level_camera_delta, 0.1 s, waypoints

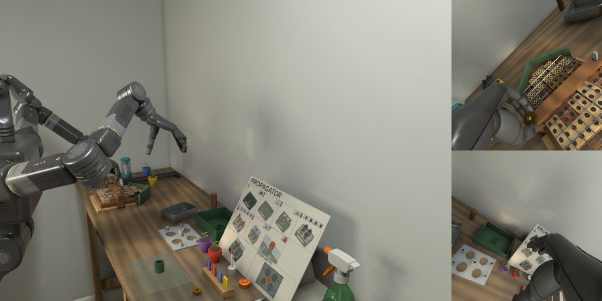R -210 330 1301, 0 100 0, 93 0 37, 96, tips 15 -12 123, 21 106 124, 4 106 125, -13 107 122, -28 104 102. L -583 630 1859, -1 100 0, -96 -1 -29, 18, tips 17 -30 124, 24 -64 126, 5 -63 125, -10 -40 60, -21 -40 54. Base. Camera 713, 0 25 97, 100 1 0

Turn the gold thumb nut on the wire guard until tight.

R500500500500500500500t500500500 L500499500500511500485t500473489i497518494m500512495r500500498l500500499 B499500500
